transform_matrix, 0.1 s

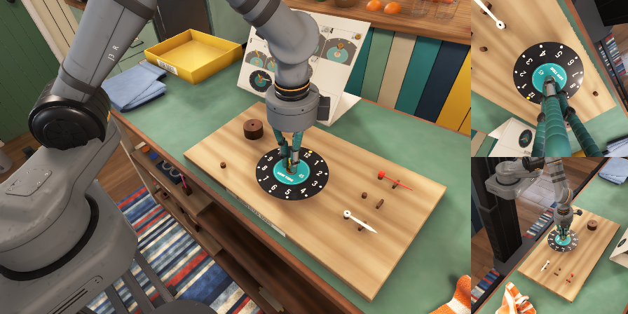R 515 -111 955, 1 0 -100, -100 -4 -1, 12. Base. Camera 152 -400 1452, 41 58 -70, 72 -68 -14
matrix: 0.040 -0.999 0.006 0.515 -0.999 -0.040 0.005 -0.111 -0.004 -0.006 -1.000 0.955; gripper: 0.012
base: 0.000 0.000 0.000

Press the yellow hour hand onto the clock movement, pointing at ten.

matrix: 0.036 -0.999 0.004 0.515 -0.999 -0.036 0.003 -0.111 -0.003 -0.004 -1.000 0.955; gripper: 0.022
